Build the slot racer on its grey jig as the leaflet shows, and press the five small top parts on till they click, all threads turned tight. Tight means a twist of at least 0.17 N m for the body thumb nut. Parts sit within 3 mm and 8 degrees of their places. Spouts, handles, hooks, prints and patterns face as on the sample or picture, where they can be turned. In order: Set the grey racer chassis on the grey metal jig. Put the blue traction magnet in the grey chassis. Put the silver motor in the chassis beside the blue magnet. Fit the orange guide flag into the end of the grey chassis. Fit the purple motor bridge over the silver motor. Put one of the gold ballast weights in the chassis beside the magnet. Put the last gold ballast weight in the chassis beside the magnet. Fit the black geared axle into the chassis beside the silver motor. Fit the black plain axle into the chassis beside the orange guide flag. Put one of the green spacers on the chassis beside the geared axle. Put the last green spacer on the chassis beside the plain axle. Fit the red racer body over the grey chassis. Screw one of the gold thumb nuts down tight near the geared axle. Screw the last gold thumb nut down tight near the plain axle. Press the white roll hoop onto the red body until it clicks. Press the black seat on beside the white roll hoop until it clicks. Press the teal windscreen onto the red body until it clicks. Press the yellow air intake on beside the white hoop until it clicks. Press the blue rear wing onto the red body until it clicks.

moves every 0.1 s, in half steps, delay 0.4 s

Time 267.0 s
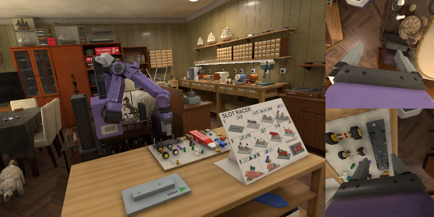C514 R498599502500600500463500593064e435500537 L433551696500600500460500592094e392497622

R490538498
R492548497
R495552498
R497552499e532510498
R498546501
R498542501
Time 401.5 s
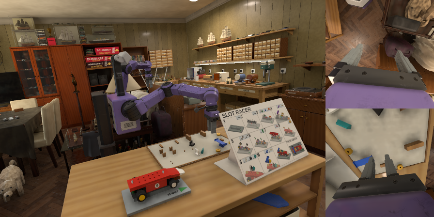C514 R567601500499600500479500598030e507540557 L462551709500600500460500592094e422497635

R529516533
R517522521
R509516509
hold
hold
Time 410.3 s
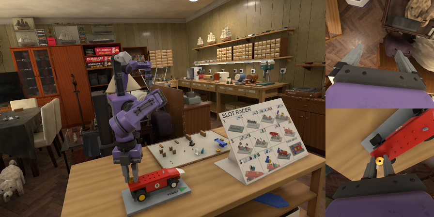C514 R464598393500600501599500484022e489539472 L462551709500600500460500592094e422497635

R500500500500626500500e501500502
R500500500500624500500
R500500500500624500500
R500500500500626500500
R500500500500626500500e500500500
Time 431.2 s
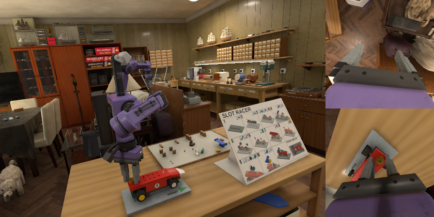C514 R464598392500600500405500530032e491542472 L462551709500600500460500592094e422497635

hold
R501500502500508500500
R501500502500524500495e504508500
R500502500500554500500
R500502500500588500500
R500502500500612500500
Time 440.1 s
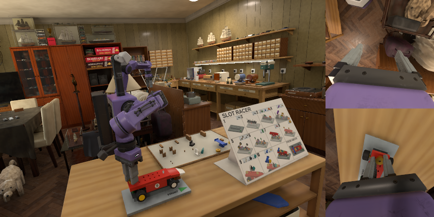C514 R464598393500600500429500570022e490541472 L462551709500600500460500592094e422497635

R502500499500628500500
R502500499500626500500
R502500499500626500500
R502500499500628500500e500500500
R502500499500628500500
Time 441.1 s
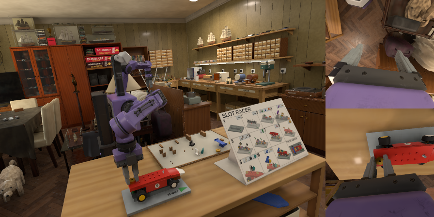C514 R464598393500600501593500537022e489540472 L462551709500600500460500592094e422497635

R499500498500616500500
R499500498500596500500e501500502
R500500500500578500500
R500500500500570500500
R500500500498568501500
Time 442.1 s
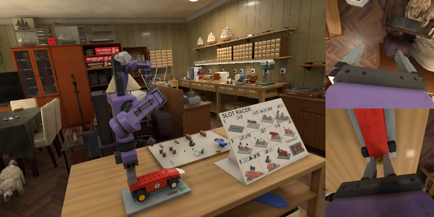C514 R464598393500600500531500405022e489538473 L462551709500600500460500592094e422497635

hold
R499500498500518500500e504510500
R499500498500534500500
R501500497500538500500
R501500497498530501500
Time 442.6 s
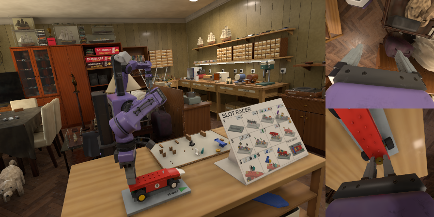C514 R464598393501600500507500400023e488537473 L462551709500600500460500592094e422497635

hold
hold
hold
R500500500500502500510
R500500500500502500508
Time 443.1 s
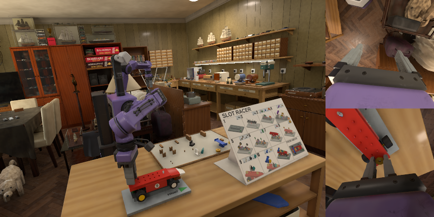C514 R464598393501600500489500401024e489538472 L462551709500600500460500592094e422497635

hold
hold
R500498500
R500486500
R500472500
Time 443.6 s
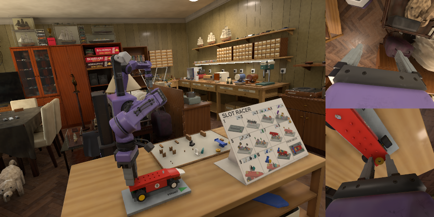C514 R464598393501600500486500401034e489538473 L462551709500600500460500592094e422497635

R504446505
R512428512
R528436526500496500500
R543462539500490500500
R550488543500478500500e537488544
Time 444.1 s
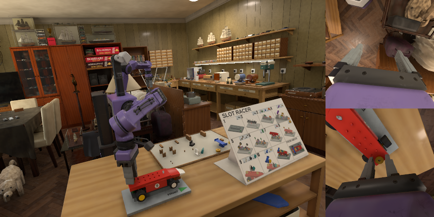C514 R464596393500600500485500401032e489538473 L462551709500600500460500592094e422497635

R551502540500466500500e538496542
R558510547502460499500e541498549
R569514560503458501500e546496562
R581516572503456501500e550498576
R589516577500454500500
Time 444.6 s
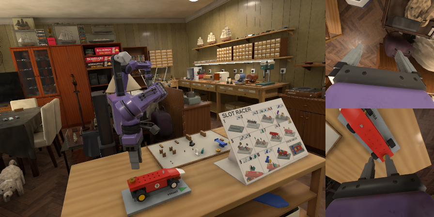C514 R471585398501600499491499400032e492531480 L462551709500600500460500592094e422497635

R592516580500454500500
R592516580502454499500e537500585
R591516578502456499500e531504583
R591518578502456499500e527506578
R590518576500456500500e521506574
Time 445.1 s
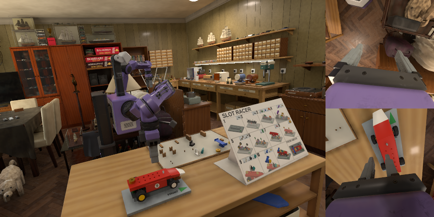C514 R487588412500600500524500403032e503531494 L462551709500600500460500592094e422497635

R587516573500454500500e514506571
R580514568502454499500e510506562
R575514563502454499500e508506554
R571514559502456499500e506506548
R569514555500456500500e504508545
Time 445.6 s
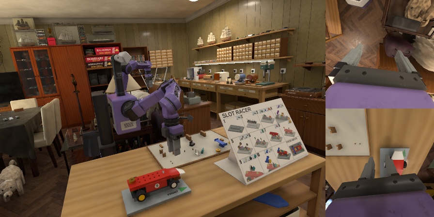C514 R508593429500600500557500418032e510532513 L462551709500600500460500592094e422497635

R567512552500456500500e503508538
R567510550500458500500e501508535
R573512554502466499500e502510532
R584514559502472499500e502512532
R599518563502472499500e504516527
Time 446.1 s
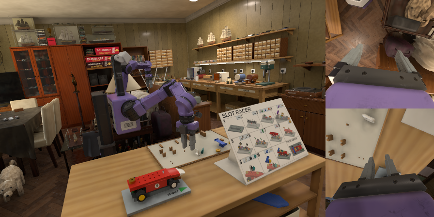C514 R525596443500600500582500442032e512534526 L462551709500600500460500592094e422497635

R607518564500470500500e505518520
R605518556500466500500e506518508
R596516547500464500500e508518498
R576514532501468497500e509518491
R555514522501474497500
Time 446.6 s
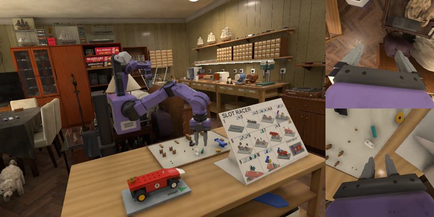C514 R543599456500600501594500467032e513536534 L462551709500600500460500592094e422497635

R535518512
R522522509500492500500
R509518505500498500500
hold
hold
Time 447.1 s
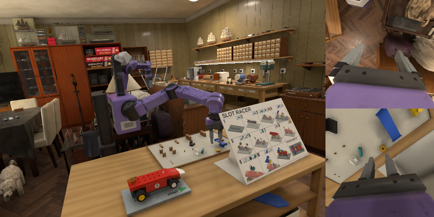C514 R563603466500600501600500491032e514541534 L462551709500600500460500592094e422497635

hold
hold
hold
R501512502
R501526506500502500500
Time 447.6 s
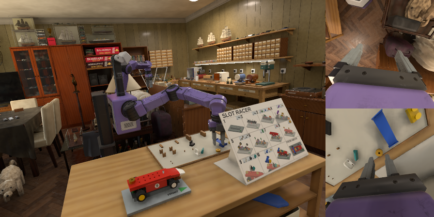C514 R565606467500600501600500495032e515542533 L462551709500600500460500592094e422497635

R499542507
R499548507500502500500
R498542505
R499530503
hold
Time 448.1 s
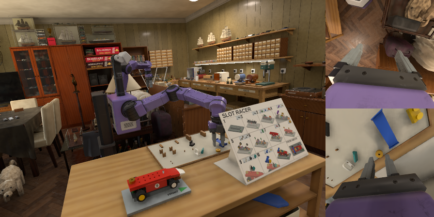C514 R566609467500600501600500494032e515543533 L462551709500600500460500592094e422497635

R500506500e502510504
hold
R500500500500500500487
hold
hold
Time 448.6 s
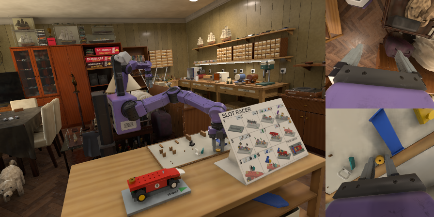C514 R565616468500600501600500493032e516546534 L462551709500600500460500592094e422497635

hold
R500498500
R500490500500500500495
R500478500
R497462499
R491452495
R477456485500492500500
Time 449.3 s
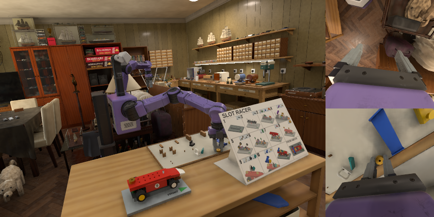C514 R565616468500600501600500493023e516547535 L462551709500600500460500592094e422497635

R459466471500484500500e495484498
R436476455500476500500e496486495
R419480444500472500500e497488490
R409480435500468500500e498486481
R403480429500468500500e498488472
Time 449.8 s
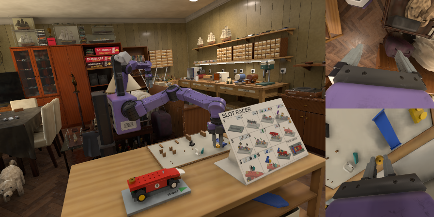C514 R564608467500600501600500495022e515543534 L462551709500600500460500592094e422497635

R403478425499470503500e498488463
R404478422499470503500e498488454
R407478418498466501500e499492447
R409480418500462500500e496492437
R411480417500460500500e494494432
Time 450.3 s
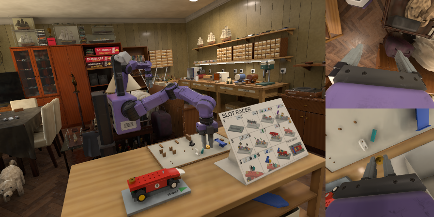C514 R547603455501600501599499516022e514539532 L462551709500600500460500592094e422497635

R410478415500460500500e489494427
R412478414498462501500e486496425
R411478412498462501500e481496420
R412478411498464501500e476498418
R413478413498464501500e471498416
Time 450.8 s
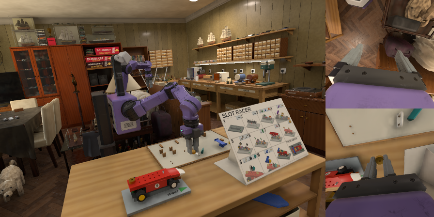C514 R525599437500600501591499542022e513537519 L462551709500600500460500592094e422497635

R421480420500466500500e469502422
R431484431498470501500
R448490448498476501500
R462496463498484501500
R475506476500490500500
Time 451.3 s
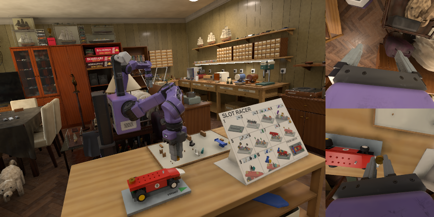C514 R505594417500600501574500567022e508536500 L462551709500600500460500592094e421497635

R483514484
hold
hold
R500500500
hold
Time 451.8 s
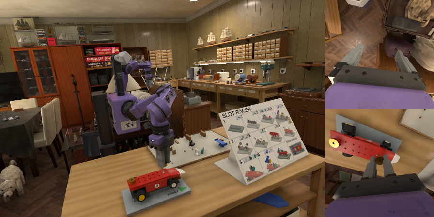C514 R494592406499600501561500579022e503537489 L462551709500600500460500592094e422497635

hold
R500508500
R499514498
R500516500
R500514500
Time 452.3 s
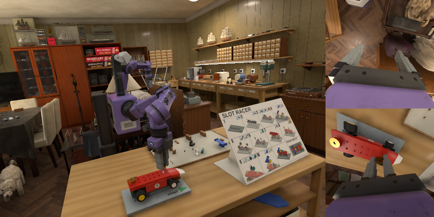C514 R493593404500600501561500579022e502537487 L462551709500600500460500592094e422497635

R500514500
R498512501500502500500
R498510501500516500500
R500504500500536500500e503506501
R500504500500568500500
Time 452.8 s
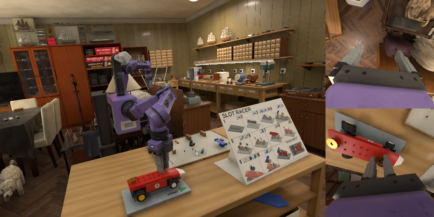C514 R493596404500600501561500579022e502538487 L462551709500600500460500592094e422497635

R500504500500598500500
R500504500500616500500e498498501
R500504500500624500500
R500504500500624500500
R500504500500624500500e500498500
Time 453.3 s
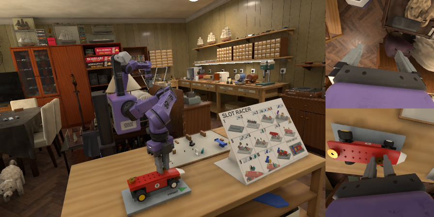C514 R493597404500600501580500560022e503539487 L462551709500600500460500592094e422497635

R500504500500624500500
R500504500500626500500e500500500
R500504500500626500500
R502504499500626500500e500500500
R502504499500624500500
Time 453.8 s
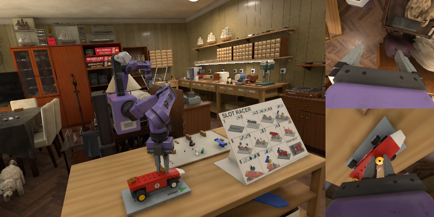C514 R493597404500600500595500470022e502538487 L462551709500600500460500592094e422497635

R502504499499624498500e501500502
R502504499499624498500
R502504499500626500500e501500502
R502504499500626500500
R502502499500622500500e503502501
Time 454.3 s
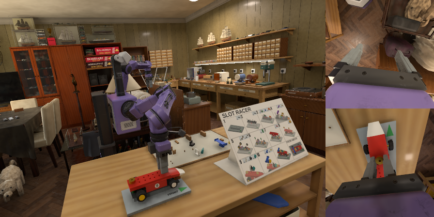C514 R493597404500600500530500405022e502537487 L462551709500600500460500592094e422497635

R502502499500600500500
R502502499500576500500
R502502499500544500500
hold
hold
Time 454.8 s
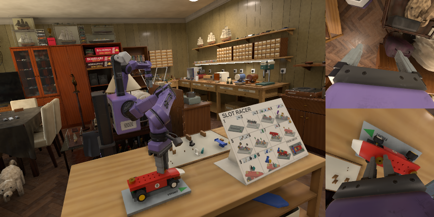C514 R493598404500600500440500420022e502536488 L462551709500600500460500592094e422497635

hold
R502502499499500498510
hold
R500502500500500500500
hold
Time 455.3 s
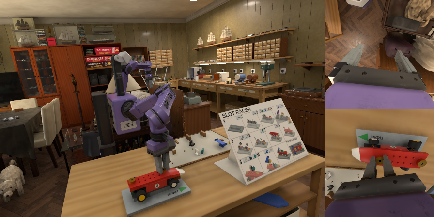C514 R493598404500600500421500439022e502536488 L462551709500600500460500592094e422497635

R498498501500498500500
R500498500500484500500
R500498500500464500500
R500498500500430500500e502504499
R500498500500400500500
R500498500500380500500e502506499
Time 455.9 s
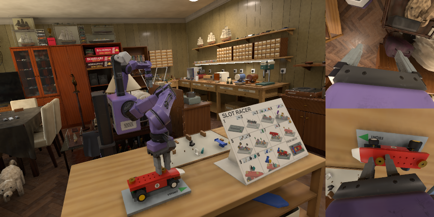C514 R493598404500600500421500438032e502536488 L462551709500600500460500592094e422497635

R500500500500374500500
R500500500500372500500e502504499
R500500500500372500500
R500500500500372500500e502504499
R500500500500372500500
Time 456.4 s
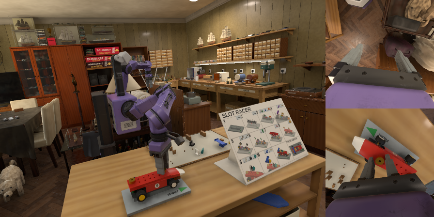C514 R493598404500600500467500406032e502536488 L462551709500600500460500592094e422497635

R500500500500372500500e502506499
R498500501500372500500
R498500501500372500500e504508498
R498500501500372500500
R500500500500374500500e504508500
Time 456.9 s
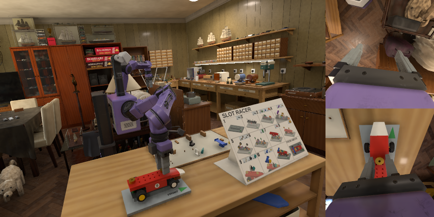C514 R493598404500600500561500421032e502537487 L462551709500600500460500592094e422497635

R500500500500374500500
R500500500500372500500e504508500
R500500500500372500500
R500500500500372500500
R500500500500372500500e503508501
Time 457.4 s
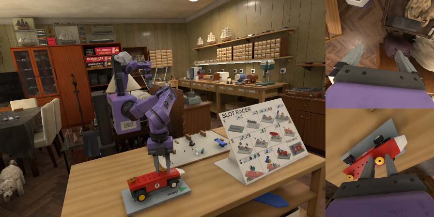C514 R493598404500600500600500508032e502538487 L462551709500600500460500592094e422497635

R500498500500372500500
R498498501498372501500e506512499
R500500500498372501500
R500500500500374500500e505510502
R500500500500374500500
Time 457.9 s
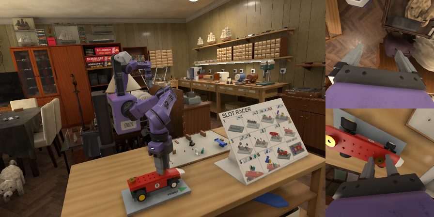C514 R493598404500600501547499588032e503539487 L462551709500600500460500592094e422497635

R498500501500372500500
R500500500500372500500e505510502
R501500502500376500500
R500500500500398500500
R500500500500424500500
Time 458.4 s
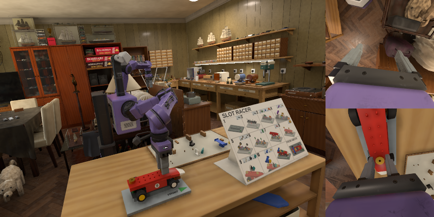C514 R493598404500600500452500588032e504541487 L462551709500600500460500592094e422497635

R500500500500456500500
hold
hold
R500498500500500500486
hold
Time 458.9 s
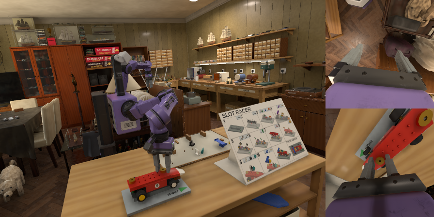C514 R493598404500600500402500521032e504542487 L462551709500600500460500592094e422497635

hold
hold
R500500500500504500495e503508501
R500500500500518500500
R500502500500536500500
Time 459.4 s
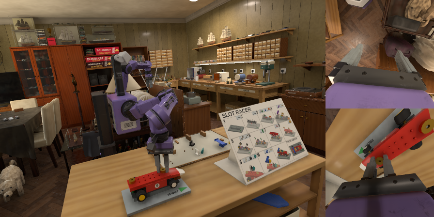C514 R493598404500600500401500512022e504542487 L462551709500600500460500592094e422497635

R500502500500570500500
R500502500500600500500e498496501
R500502500500620500500
R500502500500626500500
R500502500500628500500e496492502
